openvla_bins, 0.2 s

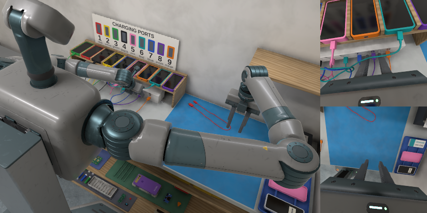R 308 84 1027, -6 73 68, 88 36 -31, 40. L -122 -74 1456, 22 27 94, 88 36 -31, 34. Base. Camera 1839, 6 -73 -68

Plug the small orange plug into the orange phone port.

128 128 128 128 128 128 79 126 126 120 128 128 128 74 128 128 128
